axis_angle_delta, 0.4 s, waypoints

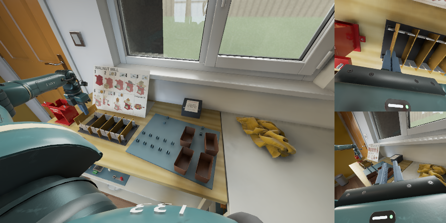R 428 -239 1062, 49 87 0, 87 -49 0, 16. L 320 710 893, 1 1 -100, 22 -98 0, 1. Base. Head 31 39. Camera 103 44 1325, 67 40 -63, 51 -86 0

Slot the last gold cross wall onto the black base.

right position: 0.0 0.0 0.0
left position: -0.1 0.0 -3.0; gripper: 0.0
head: -0.1 0.0
